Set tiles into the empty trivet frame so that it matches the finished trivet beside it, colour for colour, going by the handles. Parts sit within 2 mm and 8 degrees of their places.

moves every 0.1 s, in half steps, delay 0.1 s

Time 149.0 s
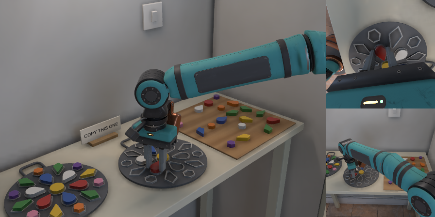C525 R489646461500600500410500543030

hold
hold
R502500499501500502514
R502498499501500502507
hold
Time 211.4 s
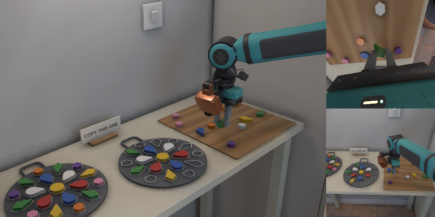C525 R539637507500600500580500441025

R438498392498384501500
R438502392498384501500
R439506392500384500500
R440512395500386500500
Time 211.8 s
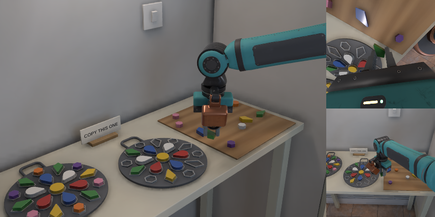C525 R529637490500600500600500501025

R443516400500388500500
R453518418498402499500
R465516435498418499500
R480510460499446502500
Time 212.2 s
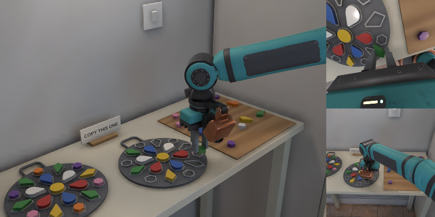C525 R519640474500600501580499560025

R489506479499468501500
hold
hold
hold
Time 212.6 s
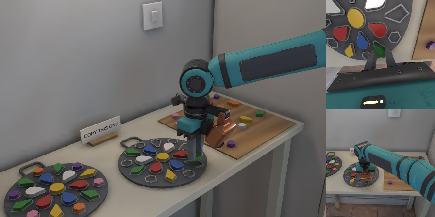C525 R516642469500600500563500577025

hold
R504504499
R506508501
R506514501
R504516499
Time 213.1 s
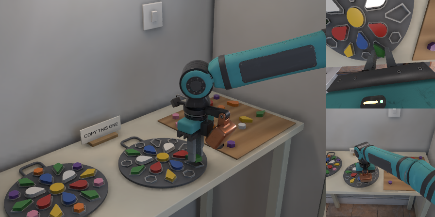C525 R516643469500600500563500578025

R503516500
R502514499
R503510500
R503506500
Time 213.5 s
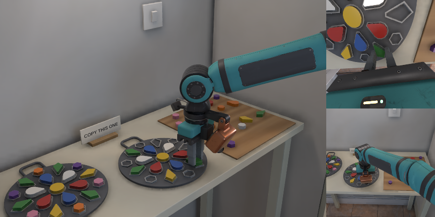C525 R517646469500600500563500578025

R503502500
hold
hold
R503500500502500499515
R503498500502500499507
